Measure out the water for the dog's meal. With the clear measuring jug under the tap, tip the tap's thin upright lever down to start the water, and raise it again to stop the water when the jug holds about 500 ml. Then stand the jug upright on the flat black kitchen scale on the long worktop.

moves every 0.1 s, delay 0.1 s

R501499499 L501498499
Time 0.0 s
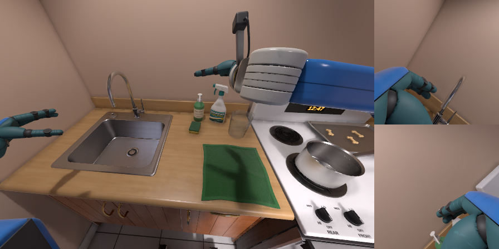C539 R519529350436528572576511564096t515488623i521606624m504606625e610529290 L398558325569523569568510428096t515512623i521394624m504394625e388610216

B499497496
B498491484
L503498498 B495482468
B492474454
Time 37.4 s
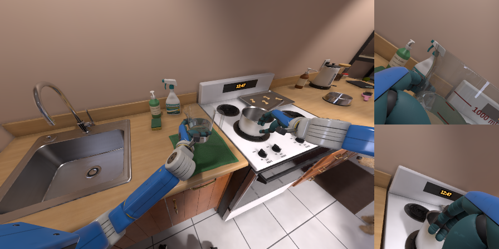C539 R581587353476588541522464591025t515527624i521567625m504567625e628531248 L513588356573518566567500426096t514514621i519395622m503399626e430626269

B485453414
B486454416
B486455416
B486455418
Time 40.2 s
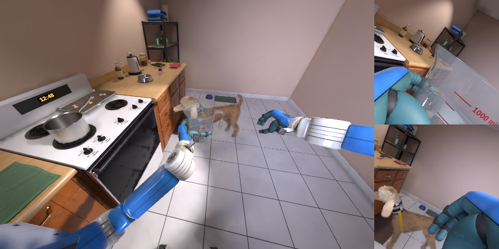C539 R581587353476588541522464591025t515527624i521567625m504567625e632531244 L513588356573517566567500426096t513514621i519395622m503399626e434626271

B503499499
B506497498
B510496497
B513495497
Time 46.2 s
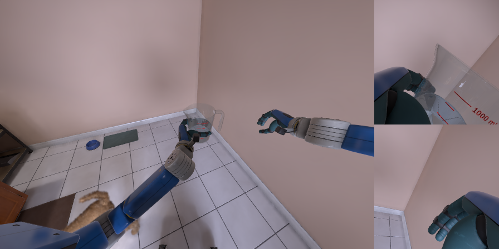C539 R581587353476588541522464591025t515527624i521567625m504567625e630531242 L512588356573518566567500426096t513514621i519395622m503399626e433626269

B527489493
B524490494
B520491494
B517493495
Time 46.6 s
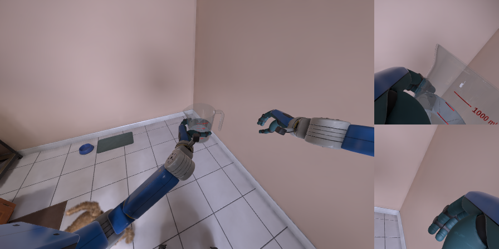C539 R581587353476588541522464591025t515527624i521567625m504567625e631531243 L513588356573518566567500426096t513514621i519395622m503399626e433626270

B514494496
B511495497
B508497498
B505498499
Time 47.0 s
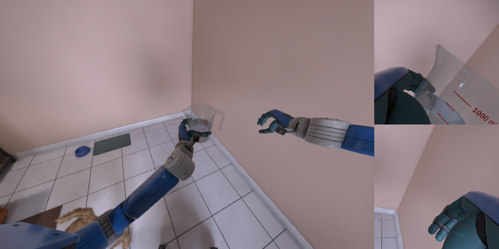C539 R581587353476588541522464591025t515527624i521567625m504567625e631531243 L512588356573518566567500426096t513514621i519395622m503399626e434626271

hold
B503499501
B508499504
Lt502490502i501505502 B513498507
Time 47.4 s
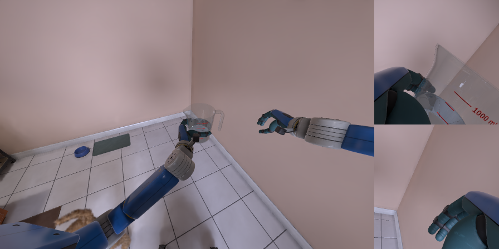C539 R581587353476588541522464590025t515527624i521567625m504567625e632531245 L513588356573517567567501426096t513514621i519395622m503399626e434626272

B518498510
B524497512
B529496514
B533495517
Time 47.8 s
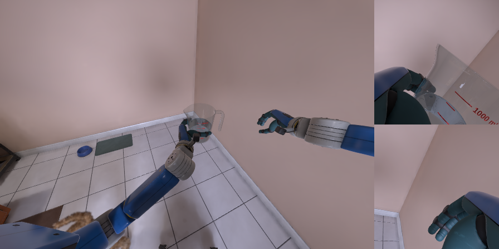C539 R581587353476588541522464591025t515527624i521567625m504567625e632531242 L513588356573517566567500426096t513514621i520395622m503399626e434626271

B538495519
B543494521
B546494523
B551493526
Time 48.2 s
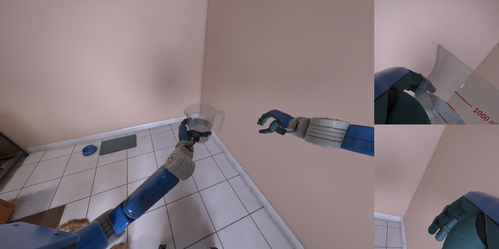C539 R581587353476588541522464591025t515527624i521567625m504567625e631531241 L513588356573517566567500426096t513514621i520395622m503399626e434626270

B555493528
B557493529
B561492531
B563492532
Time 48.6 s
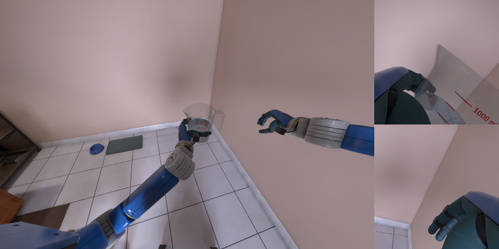C539 R581587353476588541522464591025t515527624i521567625m504567625e631531240 L512588356573518566567500426096t513514621i520395622m503399626e434626269

B566492534
B568492535
B571491536
B572491536
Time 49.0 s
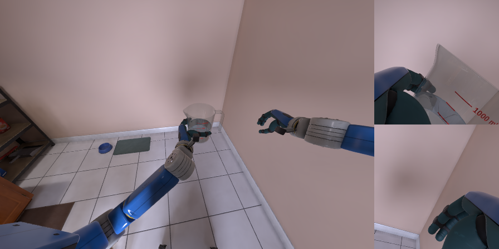C539 R581587353476588541522464591025t515527624i521567625m504567625e631531239 L512588356573517566567501426096t513514621i520395622m503399626e434626269

B573491537
B574491537
B574491537
Lt503490502i499505501 B574491538
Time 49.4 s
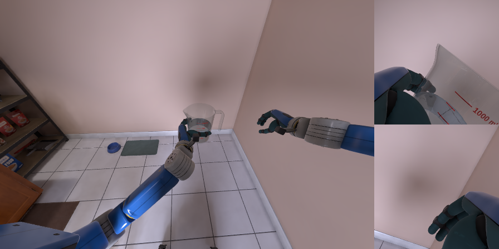C539 R580587353476588541522464591025t515527624i521567625m504567625e631531244 L512588356573518566567500426096t513514621i520395622m503399626e433626271

B574491538
B574491538
B572492536
B571492536
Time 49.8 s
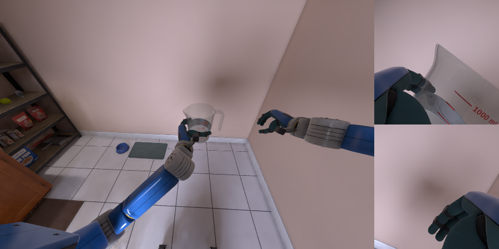C539 R580587353476588541522464591025t515527624i521567625m504567625e631531238 L512588356573518566567500426096t514514621i519395622m503399626e433626268

B570491536
B567491534
B564492532
B562492532
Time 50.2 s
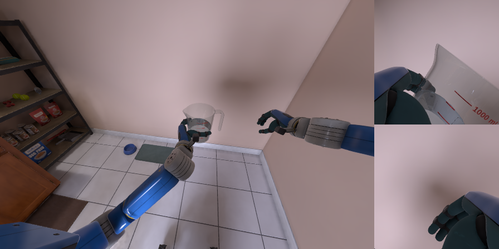C539 R580587353476588541522464591025t515527624i521567625m504567625e631531239 L512588356573518566567500426096t514514621i519395622m503399626e434626268

B559493530
B556493528
B552493526
B548493525
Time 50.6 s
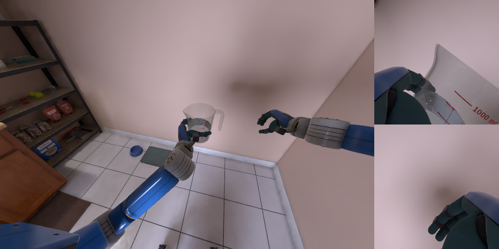C539 R580587353476588541522464591025t515527624i521567625m504567625e631531240 L512588356573518566567500426096t514514621i519395622m503399626e434626268

Lt501490502 B545494523
B540495520
B536495518
B531496516
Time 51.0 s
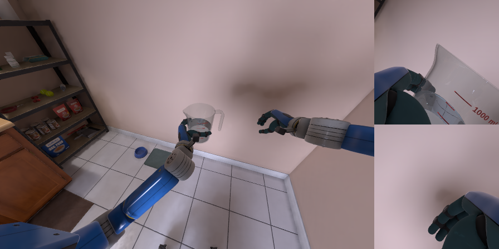C539 R581587353476588541522464591025t515527624i521567625m504567625e631531241 L512588356573518566567500426096t513514621i519395622m503399626e434626269

B526496514
B521497511
B517498508
B511499505
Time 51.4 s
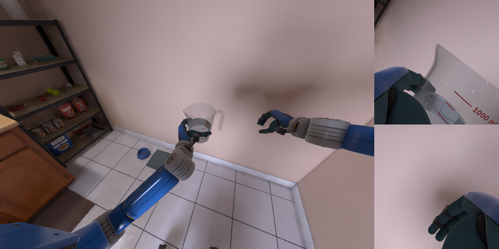C539 R581587353476588541522464591025t515527624i521567625m504567625e632531242 L513588356573518566567500426096t513514621i519395622m503399626e434626270

B505499503
B503500502
B505501505
B511504509
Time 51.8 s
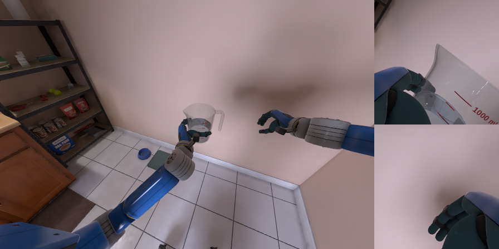C539 R581587353476588541522464591025t515527624i521567625m504567625e632531244 L513588356573517566567500426096t513514621i519395622m503399626e434626271

B518506514
B525509519
B530510524
B536513529
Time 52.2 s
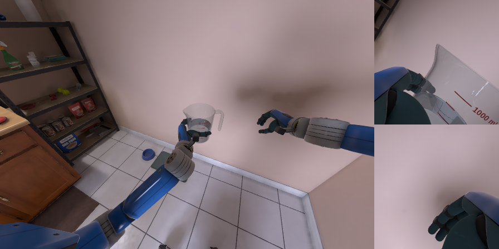C539 R580587353476588541522464591025t515527624i521567625m504567625e631531245 L512588356573518567567501426096t513514621i519395622m503399626e433626272

B541515533
B546517537
B549518541
B554520545
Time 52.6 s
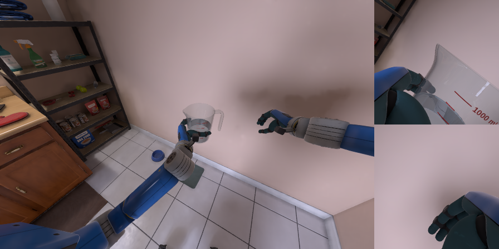C539 R580587353476588541522464591025t515527624i521567625m504567625e632531240 L512588356573517566567501426096t513514621i519395622m503399626e435626270

B558521547
L497498500 B560522549
B563523552
B565525553
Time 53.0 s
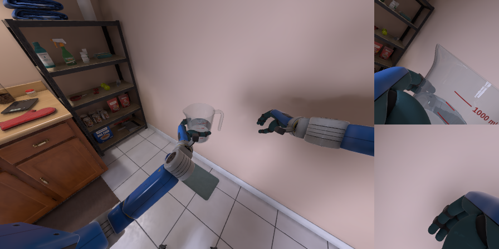C539 R580587353476588541522464591025t515527624i521567625m504567625e631531244 L512588356573518566567500426096t513514621i519395622m503399626e433626271

B567526555
B568526556
B570526557
B569526556
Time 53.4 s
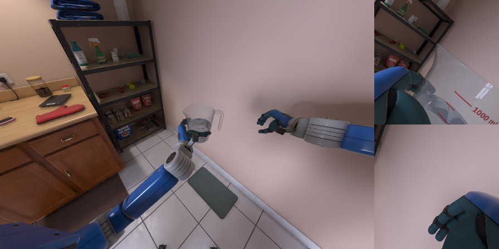C539 R580587353476588541522464591025t515527624i521567625m504567625e632531238 L512588356573518566567500426096t513514621i519395622m503399626e435626269

B568526556
B566525555
B564524553
B563524552
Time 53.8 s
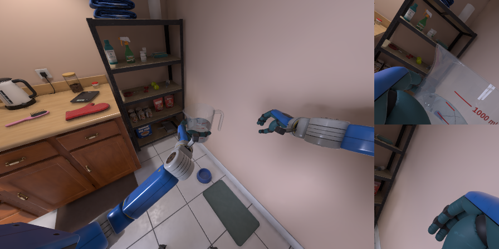C539 R580587353476588541522464591025t515527624i521567625m504567625e633531237 L512588356573518566567500426096t513514621i519395622m503399626e435626268

B561523550
B557521547
B553519543
B550518540
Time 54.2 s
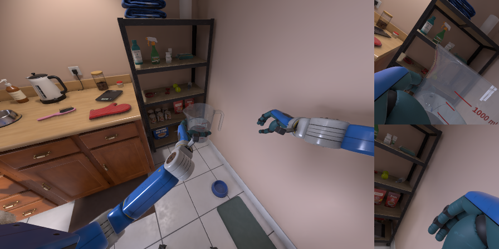C539 R580587353477588541522464591025t515527624i521567625m504567625e633531238 L512588356573518566567500426096t513514621i519395622m503399626e436626268

B545517537
B540515533
B534512528
B529510524
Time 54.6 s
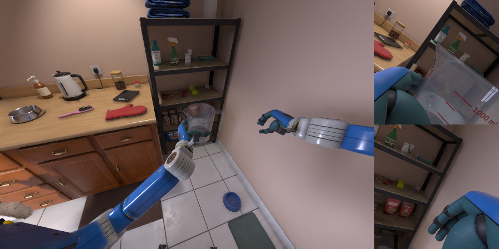C539 R581587353477588541522464591025t515527624i521567625m504567625e632530243 L513588356573518566567500426096t513514621i519395622m503399626e435626270

B524508519
B518506514
B511503509
hold
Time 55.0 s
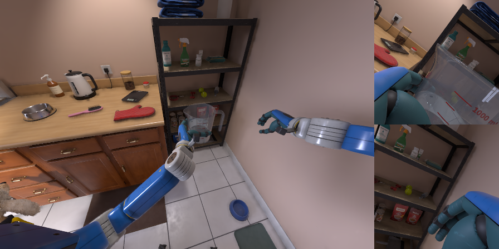C539 R581587353477588541522464591025t515527624i521567625m504567625e633530242 L513588356573518566567500426096t513514621i519395622m503399626e435626270

hold
hold
hold
hold
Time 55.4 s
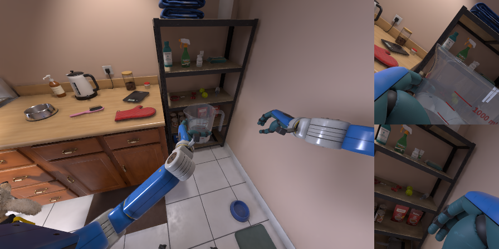C539 R581587353476588541522464590025t515527624i521567625m504567625e632531244 L513588356573517566567501426096t513514621i519395622m503399626e434626272

hold
hold
hold
hold
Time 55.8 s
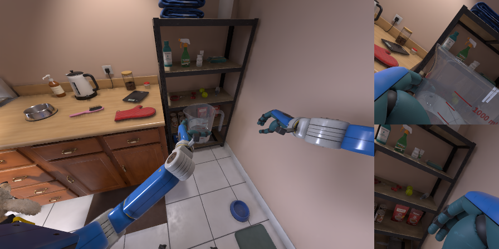C539 R581587353476588541522464591025t515527624i521567625m504567625e632531244 L513588356573518566567500426096t513514621i519395622m503399626e434626271

hold
hold
B501500500
B506502501
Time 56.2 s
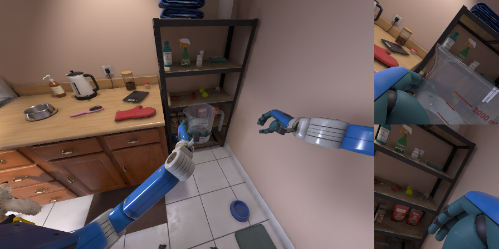C539 R581587353476588541522464591025t515527624i521567625m504567625e632531244 L513588356573518566567500426096t513514621i519395622m503399626e434626271

B515504503
B524507504
Lt501490502i501505502 B532509505
B540511507
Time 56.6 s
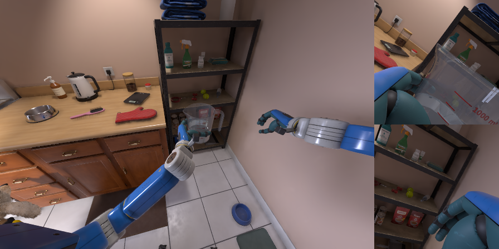C539 R580587354476588541522464590025t515527624i521567625m504567625e631531244 L512588357573517567567501426096t513514621i519395622m503399626e434626271

B548513508
B554515509
B559517510
B561518510
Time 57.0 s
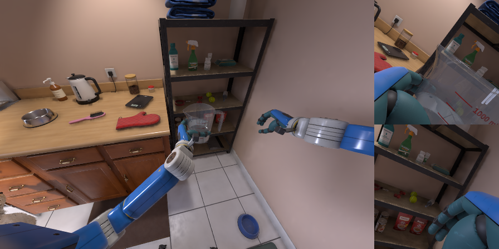C539 R580587354476588541522464590025t515527624i521567625m504567625e632531242 L512588357573517567567501426096t513514621i520395623m503399626e434626269

B564518511
B568519511
B568519511
B567519511
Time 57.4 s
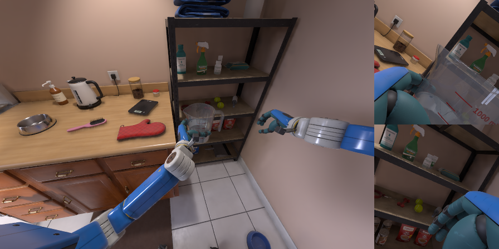C539 R580587353476588541522464591025t515527624i521567625m504567625e632531241 L512588356573517566567500426096t513514621i520395623m503399626e435626268

B565519511
B562518511
B558516510
B551514509
